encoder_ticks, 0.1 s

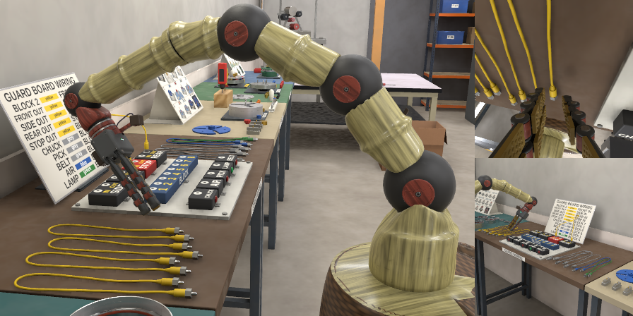R joints 32 37 18 62 7 102 -16, 519 -273 925, -48 44 -76, -37 -89 -28, 24. Torso joints 91. Base. Camera 573 812 1322, -22 -94 -27, -97 22 1
2418,2473,2252,2753,2123,3213,1864,24,91,0,0,2048

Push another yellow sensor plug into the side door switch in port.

2417,2428,2280,2810,2122,3173,1852,24,91,0,0,2048
